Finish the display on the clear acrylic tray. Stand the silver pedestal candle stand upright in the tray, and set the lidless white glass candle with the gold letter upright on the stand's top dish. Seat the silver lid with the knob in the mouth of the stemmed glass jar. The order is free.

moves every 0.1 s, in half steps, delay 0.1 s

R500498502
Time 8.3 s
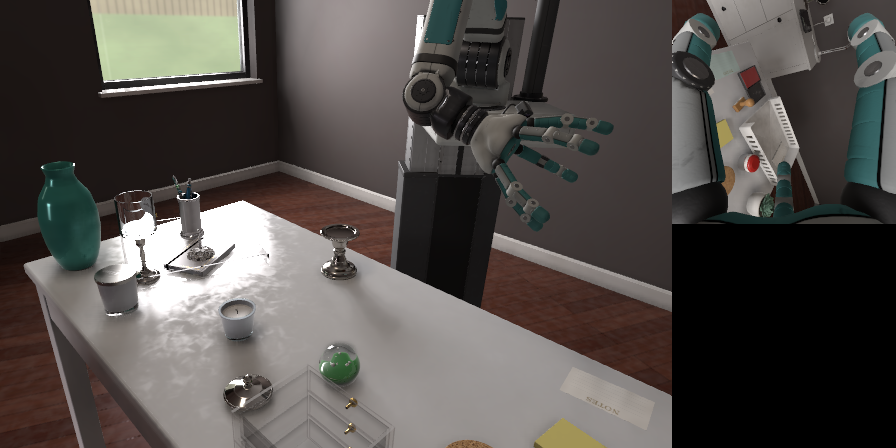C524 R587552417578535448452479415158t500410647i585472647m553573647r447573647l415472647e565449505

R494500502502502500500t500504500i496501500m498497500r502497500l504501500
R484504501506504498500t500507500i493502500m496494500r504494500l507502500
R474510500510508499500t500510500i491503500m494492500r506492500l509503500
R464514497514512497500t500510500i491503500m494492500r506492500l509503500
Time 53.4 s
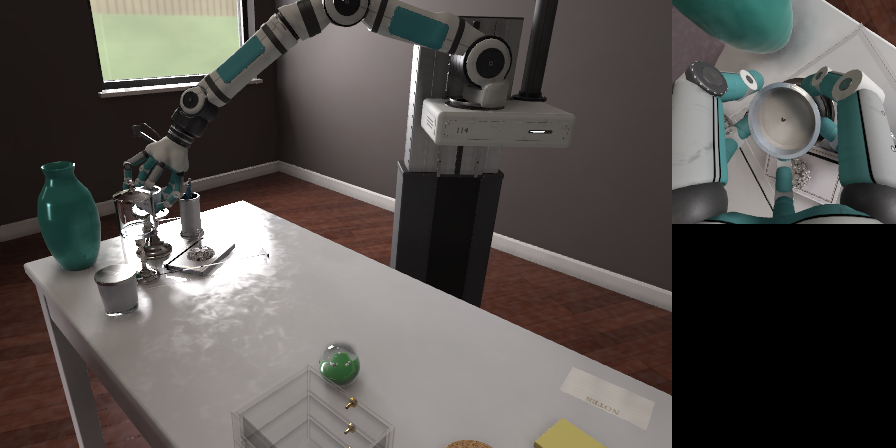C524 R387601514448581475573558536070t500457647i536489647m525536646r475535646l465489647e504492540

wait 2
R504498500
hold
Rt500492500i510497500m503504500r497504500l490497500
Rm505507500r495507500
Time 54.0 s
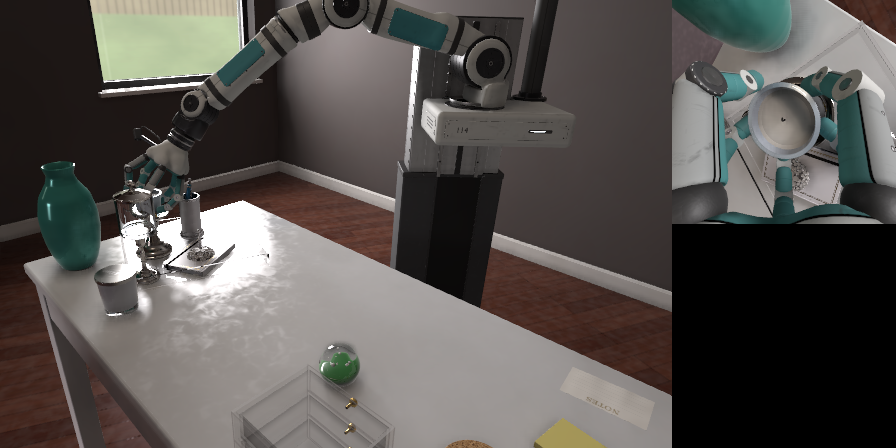C524 R387602514448581475573558536070t500457647i536489647m525536646r474535646l465489647e504493540

Ri510497500m507509500r493509500l490497500
Ri509497500m503503500r497505500l491497500
Ri503498500m500499500r501500500l496499500
Ri501499499m498497500
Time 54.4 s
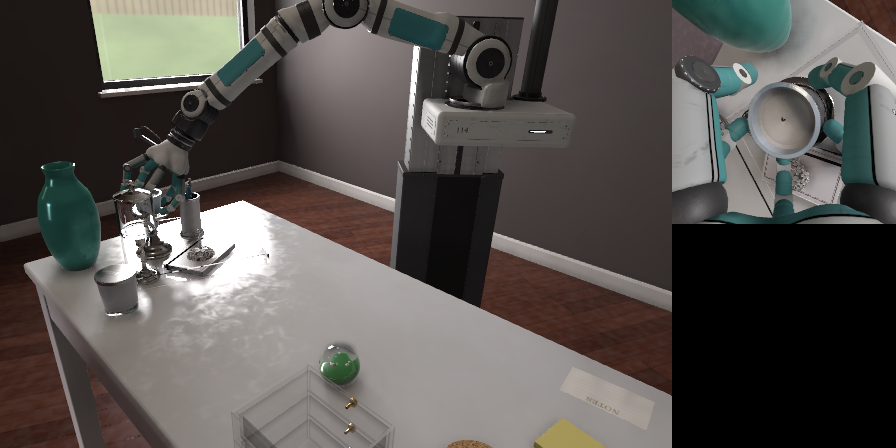C524 R387602514448581475573558536088t500449647i546486647m531543646r469542646l455485647e504493540

Rr502497500l501500499
hold
hold
hold
R508488503t500497500i504498500m502503500r497504500l495498500
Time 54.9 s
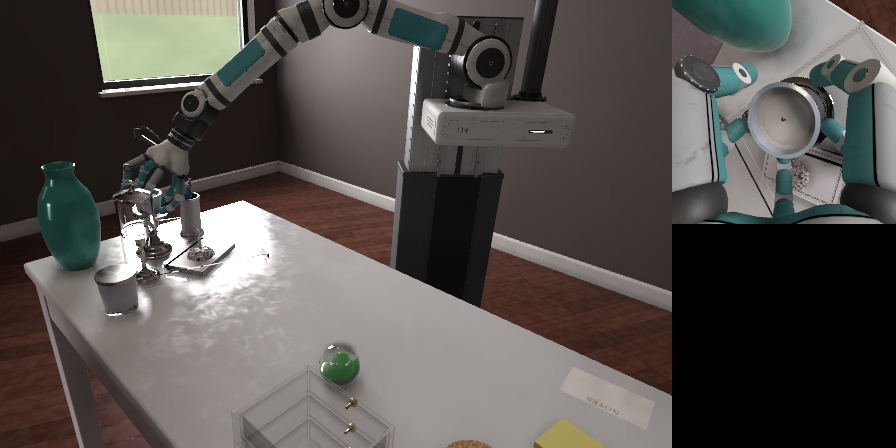C524 R387602514448581475573558536083t500449647i547485646m529540647r471540646l454485646e504493540

R514476505t500494500i507497500m504506500r495506500l492497500
R519464508t500491500i510497500m506509500r494509500l489497500
R525456512t500490500i511497500m507509500r493509500l489497500
R531444515t500491500i509497500m506508500r494508500l491497500
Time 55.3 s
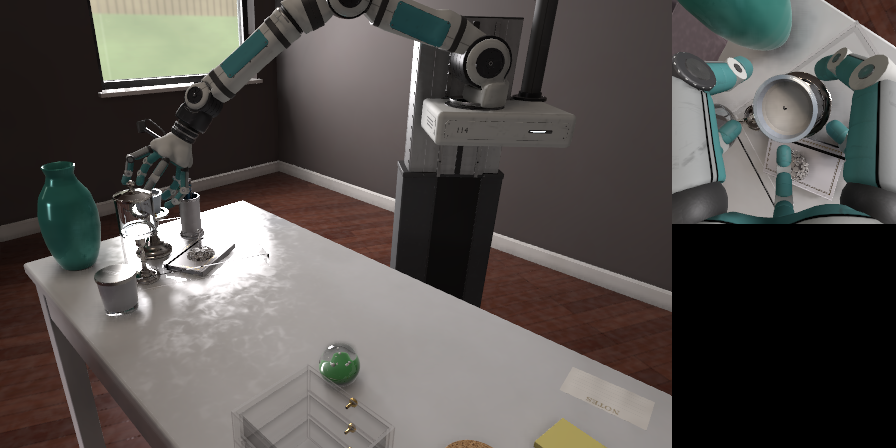C524 R390597516448581474573558536099t500442647i555482647m534547647r466546647l445482646e506488541

R533436515
R531436515
R529442512
R523452510
